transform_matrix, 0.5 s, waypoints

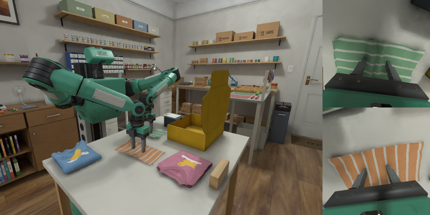R 574 -120 14, 1 -1 -100, 100 10 1, 56. L 451 71 13, 0 0 -100, 99 13 0, 56. Base. Camera 1094 -590 401, -60 76 -25, 78 62 0
right matrix: -0.099 0.995 0.011 0.574 0.995 0.099 -0.006 -0.120 -0.007 0.010 -1.000 0.014; gripper: 0.056
left matrix: -0.126 0.992 0.001 0.451 0.992 0.126 0.001 0.071 0.001 0.001 -1.000 0.013; gripper: 0.056
base: 0.000 0.000 0.000

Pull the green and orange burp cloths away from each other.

right matrix: -0.099 0.995 0.011 0.575 0.995 0.099 -0.006 -0.120 -0.007 0.011 -1.000 0.012; gripper: 0.050
left matrix: -0.125 0.992 -0.010 0.451 0.992 0.125 0.001 0.071 0.003 -0.010 -1.000 0.012; gripper: 0.050
